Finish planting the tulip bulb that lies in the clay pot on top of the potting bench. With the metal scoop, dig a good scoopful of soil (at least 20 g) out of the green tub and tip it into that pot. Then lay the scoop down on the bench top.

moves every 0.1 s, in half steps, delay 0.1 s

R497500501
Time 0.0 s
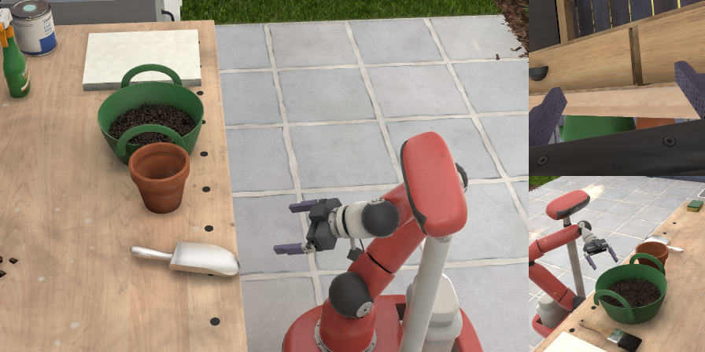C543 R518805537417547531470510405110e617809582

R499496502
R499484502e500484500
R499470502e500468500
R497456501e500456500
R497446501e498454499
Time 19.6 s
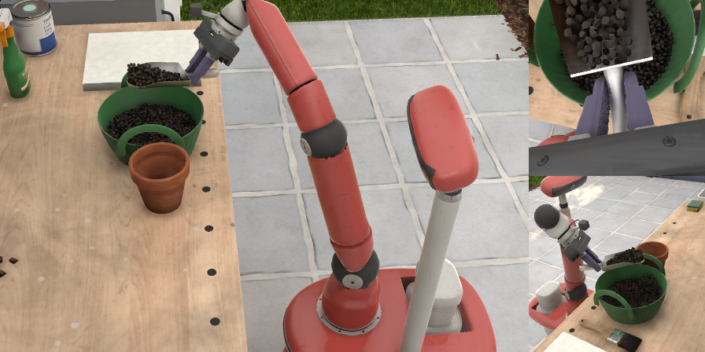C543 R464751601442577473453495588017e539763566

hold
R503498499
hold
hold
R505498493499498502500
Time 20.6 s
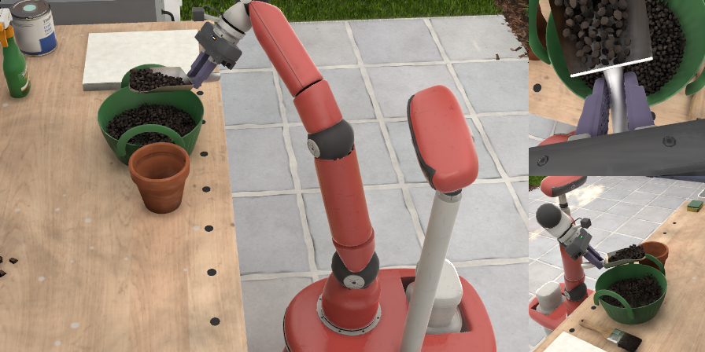C543 R465751596443576470449495586017e543762563

R520500434499480502500
R517500435502478501500
R512500438503478499500
R508500440504478500500
R504500445509478499500
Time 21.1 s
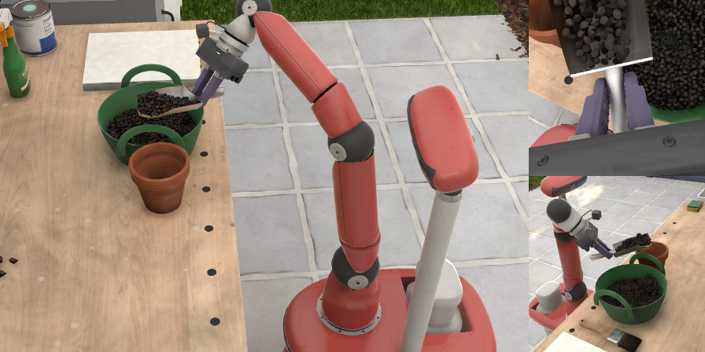C543 R469752579449577462435494576017e553760559

R503500451517482501500
R503500468530490500500
R501496487540496502500
R502490501545500502500
R502486505547502503500
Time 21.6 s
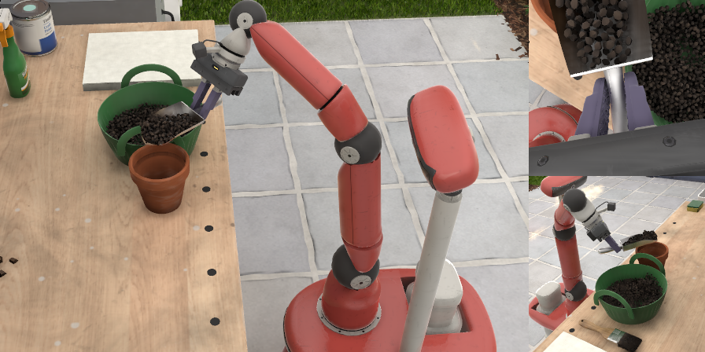C543 R470752569454584473426480564017e557759557

R502482505547502503500
R500480504545500502500
R497476503542498498500
R494476498540496498500
R492474494539494500500
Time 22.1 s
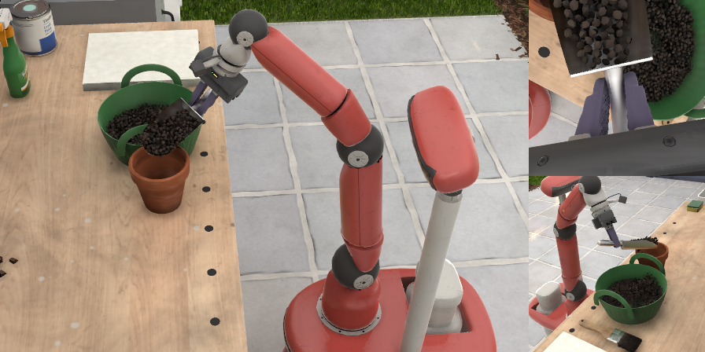C543 R469748570453588509426455551017e556759555

R492474492538494499500
R491474490534494497500
R488476488529492497500
R486478487529492499500
R487480486527492498500
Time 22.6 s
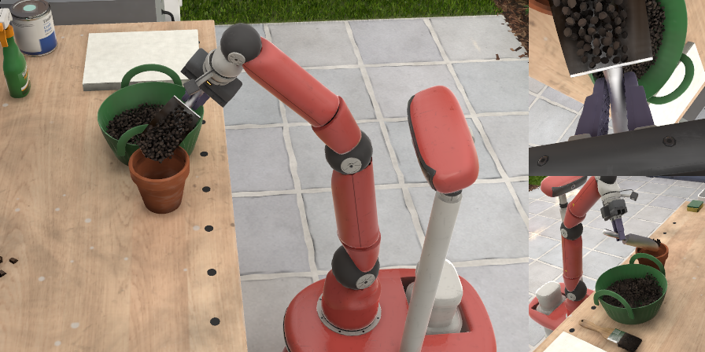C543 R467742567454582534423444529017e550760551

R486478481527490498500
R485476478527490498500
R486476477530486500500
R485476474533482503500
R488478482534476512500
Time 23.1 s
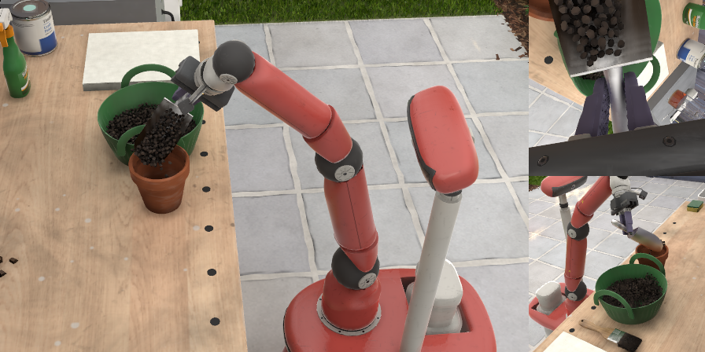C543 R462736562451571550420440507017e546761547

R491482490532468522500
R497486497530462530500
R499490497531456535500e616502585
R499492497531454539500
R501494498530452541500
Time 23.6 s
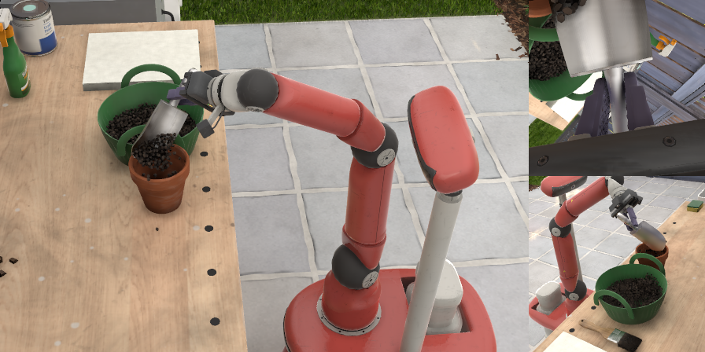C543 R460732558425543550438430466017e568759558

R505494498528452540500
R505496498529454539500
R505498498522464531500
R503500499515476522500
R502500501506486511500
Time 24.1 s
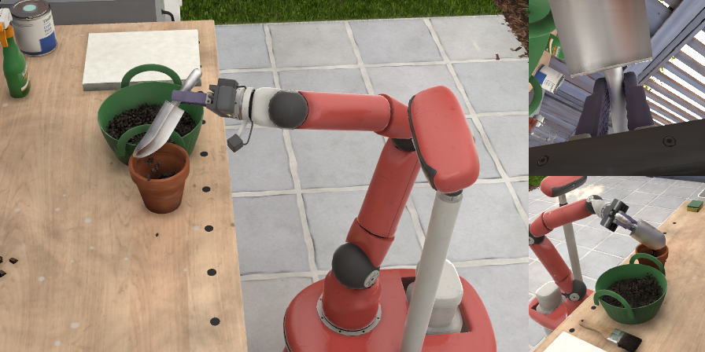C543 R461731557402501519485430431017e591767578

hold
hold
hold
hold
hold
